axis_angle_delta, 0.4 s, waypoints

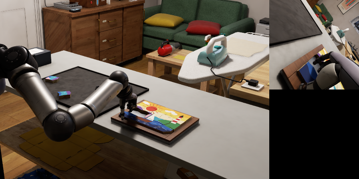R 303 -468 875, 0 -1 -100, 99 -15 0, 39, tips 13 3 105, 13 74 105, 6 36 62, -9 34 54. Base. Camera -913 -849 1522, 88 26 -39, 29 -96 3

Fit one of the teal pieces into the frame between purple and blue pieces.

position: 1.9 5.7 3.2; rotation: 0.26 -0.03 0.97 6.5; gripper: 3.9; thumb: 0.0 0.0 0.0; index: 0.0 0.0 0.0; middle: 0.0 0.0 0.0; ring: 0.0 0.0 0.0
base: 0.0 0.0 0.0
